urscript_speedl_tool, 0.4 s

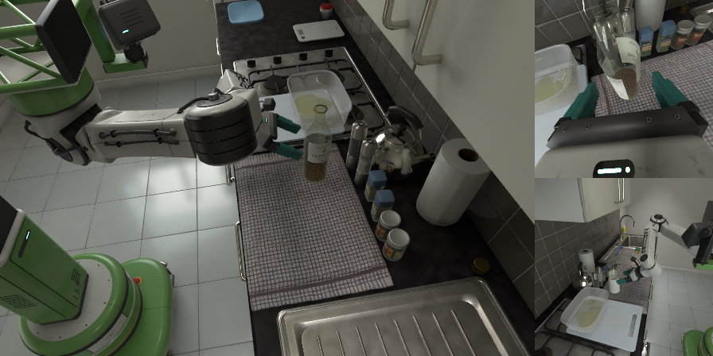R 41 643 674, 85 53 0, 0 0 -100, 94. Camera 796, -5 76 65, 100 6 0

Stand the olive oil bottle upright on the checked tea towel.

speedl(in_tool([-0.007, -0.001, -0.098, 0.00, -0.13, -0.01]), a=5)
rq_move(0)
